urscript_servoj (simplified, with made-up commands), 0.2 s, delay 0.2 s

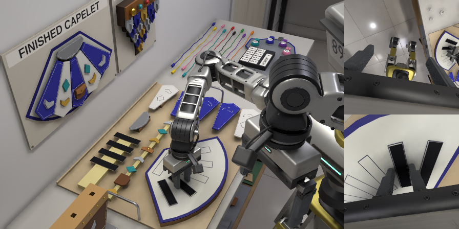R joints 59 83 -70 130 -100 84 -57, 311 -321 869, 0 0 -100, 97 24 -1, 32. L joints 157 10 -129 63 -25 108 -141, 393 95 1300, 0 0 -100, 0 -100 0, 110. Torso joints 383. Base. Camera 729 391 1800, -37 -68 -63, -88 48 0
right: servoj([1.0255, 1.4453, -1.2299, 2.2614, -1.7482, 1.4639, -0.9935])
right: rq_move(181)
left: servoj([2.7358, 0.1723, -2.2523, 1.0925, -0.4403, 1.8794, -2.4590])
left: rq_move(0)
set_torso([0.383])
set_base([0.000, 0.000, 0.0000])

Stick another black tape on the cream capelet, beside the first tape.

right: rq_move(255)
